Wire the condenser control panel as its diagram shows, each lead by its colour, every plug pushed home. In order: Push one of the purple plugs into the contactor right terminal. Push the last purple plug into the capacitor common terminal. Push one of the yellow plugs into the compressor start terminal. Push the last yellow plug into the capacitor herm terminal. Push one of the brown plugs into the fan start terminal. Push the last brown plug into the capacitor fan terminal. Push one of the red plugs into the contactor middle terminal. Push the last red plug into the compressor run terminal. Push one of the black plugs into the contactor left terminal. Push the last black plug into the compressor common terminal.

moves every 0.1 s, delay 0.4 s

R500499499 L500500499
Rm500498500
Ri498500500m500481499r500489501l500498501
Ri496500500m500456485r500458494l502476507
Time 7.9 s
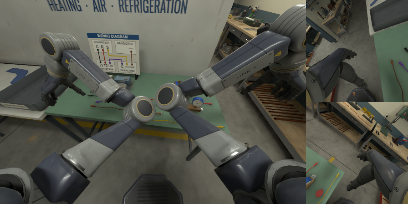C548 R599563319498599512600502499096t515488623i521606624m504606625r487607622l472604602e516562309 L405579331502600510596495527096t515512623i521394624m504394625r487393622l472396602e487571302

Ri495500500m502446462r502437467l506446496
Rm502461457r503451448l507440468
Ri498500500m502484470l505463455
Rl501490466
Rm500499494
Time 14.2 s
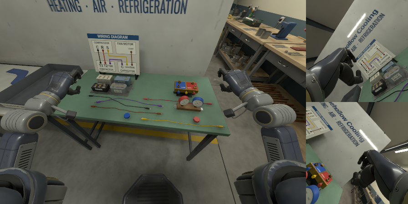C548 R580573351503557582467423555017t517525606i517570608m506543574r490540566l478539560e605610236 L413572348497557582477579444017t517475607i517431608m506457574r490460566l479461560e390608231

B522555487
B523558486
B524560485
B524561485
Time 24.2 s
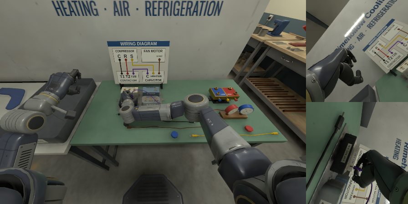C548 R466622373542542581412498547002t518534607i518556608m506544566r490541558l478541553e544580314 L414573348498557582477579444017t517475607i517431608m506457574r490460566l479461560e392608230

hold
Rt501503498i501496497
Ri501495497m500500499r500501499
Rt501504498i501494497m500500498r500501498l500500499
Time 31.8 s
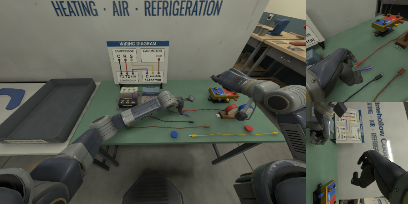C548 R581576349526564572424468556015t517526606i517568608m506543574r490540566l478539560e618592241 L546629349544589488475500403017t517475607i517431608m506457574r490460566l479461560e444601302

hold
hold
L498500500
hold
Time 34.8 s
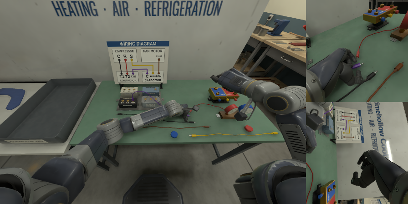C548 R581576349526564572424467556015t517526606i517568608m506543574r490540566l478539560e618593241 L557641346543589486470500405017t517476606i517431608m506457574r490460566l479461560e452603301

L499502499i500505500
Lt500498500i500505500
Lt500498500i500505500
Lt500497500i501505500
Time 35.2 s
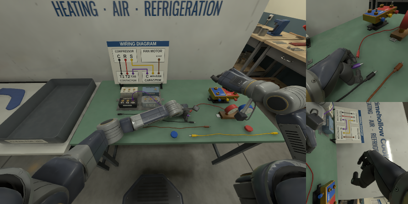C548 R581576349526564572424467556015t517526606i517568608m506543574r490540566l478539560e618593241 L557641346543589486470500405014t517474606i517433608m506457574r490460566l479461560e452603301

Lt500496500i501505500
Li501504500
Li499500500
Lt500498499i500502499m500500499r500500499
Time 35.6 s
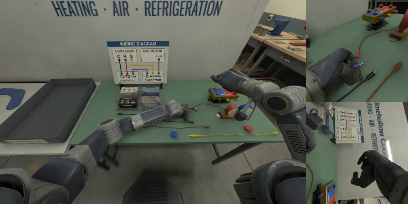C548 R581576349526564572424467556015t517526606i517568608m506543574r490540566l478539560e618593241 L557642346543589486469500405007t518470606i518440608m506457574r490460566l479461560e452603301

Lt500495498i501506498m500500497r500500497l500500498
Lt500493497i501508497l501500497
Lt500493497m500500497r500500497
Li501508497m500500497r500500497l501500497
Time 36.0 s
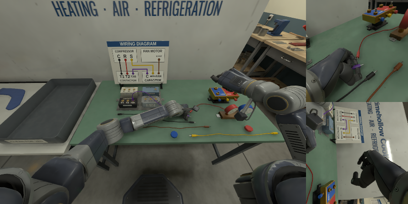C548 R581576349526564572424467556015t517526606i517568608m506543574r490540566l478539560e618593241 L557642346543589486469500405002t518467606i519443608m506457574r490460566l479461560e452603301

L498500499t500493497m500500497r500500497
L498497499m500500497r500500497l500500498
L499492499501501501500m500500497r500500497l500500498
L499478500502501502500t500494497i501507496m500500497l500500498
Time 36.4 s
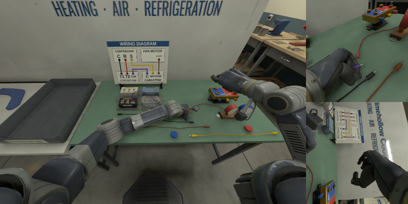C548 R581576349526564572424467556015t517526606i517568608m506543574r490540566l478539560e618593241 L557642346543589486469500405000t518466606i519444607m506457571r490460563l479461557e452603301

L496468500504502504500t500496498i501504497m500500497r500499498l500499498
L487467502508504507500t501497499i501504498m500499498e494482512
L477469505511506511500t501497498r499498499l500499499e488480513
L470472507514508515500t500497498l500499500e485480512
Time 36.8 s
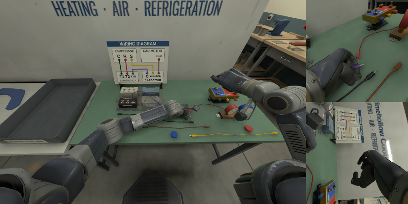C548 R581576349526564572424467556015t517526606i517568608m506543574r490540566l478539560e618593241 L557640345542590486468500405000t518466606i519444608m506457567r490460559l479461554e452602301

L467474508516509517500t500496498i501505497l500499500e483479511
L465475509518510518500t500495497i501506496m500499499r500499499l500499499e481479510
L464477509519510519500t500494497i501507496l500499499e479479508
L462480508520510520500r500499499e477480506
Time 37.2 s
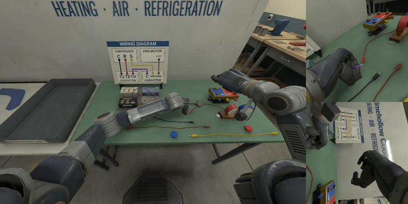C548 R581576349526564572424467556015t517526606i517568608m506543574r490540566l478539560e618593241 L551627347531595495463507408001t518466607i519444608m506456564r490459558l479460552e450595306

L461484509520510521500e475481504
L459489510520510521500t501494497e473482502
L457491510519509521500t501493497i502508496e470484499
L456493510519508521500t501495498i501506497r500499499e470486496
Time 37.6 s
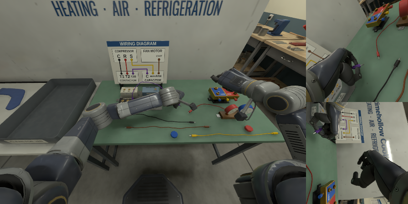C548 R581576349526564572424467556015t517526606i517568608m506543574r490540566l478539560e618593241 L535616353505598519446519418001t518466606i519444608m506455563r490458557l478459551e441586310

L455495510518506520500t501494497e469486494
L455497511517505519500t501495497m500500499e470487492
L458498512515504518500t500496498i501505498e473489491
L463504513513502516500t500497498i501504498e480493492
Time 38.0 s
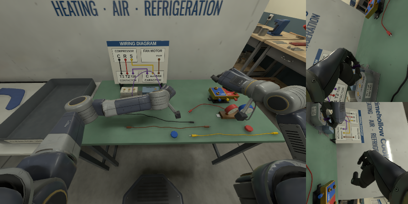C548 R581576349526564572424467556015t517526606i517568608m506543574r490540566l478539560e618592241 L516610358481585550428522434001t518466606i519444608m506455563r490457556l478458551e428578311

L470510514511501514500m500501501r500501501e484498493
L479516514508501511500m500501502l501500501e493502496
L488520513506501508500r500501502e498506498
L493515509
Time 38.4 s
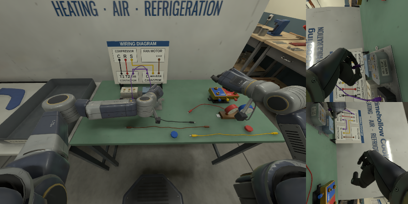C548 R581576349526564572424467556015t517526606i517568608m506543574r490540566l478539560e618593241 L497608365464560571417515446001t518466606i519444608m506455562r490457556l478458551e415573308

L497508504501500501500
hold
hold
hold
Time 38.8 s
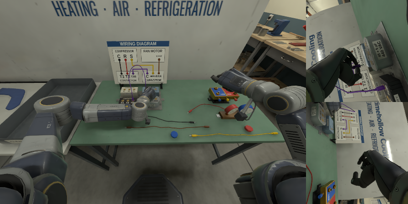C548 R581576349526564572424467556015t517526606i517568608m506543574r490540566l478539560e618593241 L487614372456542579414507449001t518466606i519444608m506456564r490458557l479458552e411573305

hold
hold
hold
hold
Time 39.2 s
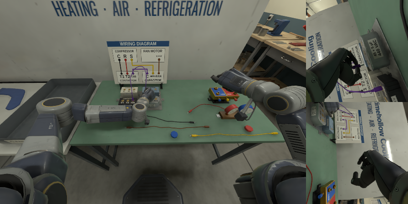C548 R581576349526564572424467556015t517526606i517568608m506543574r490540566l478539560e618593241 L486616373456541580414506449001t518466606i519444608m506456564r490458558l479458552e411575305

hold
hold
L500503499
L501506500500500499500
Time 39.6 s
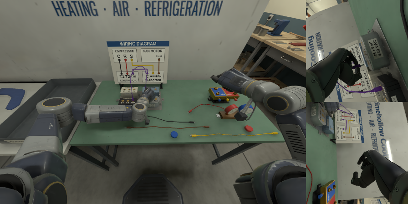C548 R581576349526564572424467556015t517526606i517568608m506543574r490540566l478539560e618593241 L486616373456541580414506449001t518466606i519444608m506456564r490458558l479458552e411575305

L501507500
L500506499
L499505499
L499505499
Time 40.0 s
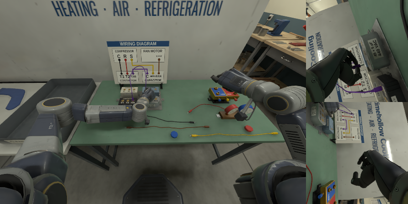C548 R581576349526564572424467556015t517526606i517568608m506543574r490540566l478539560e618593241 L486616373456541580414506449001t518466606i519444608m506456564r490458558l479458552e412575305

L499505499
L500505499
hold
Lt501496498i501505497m500500501
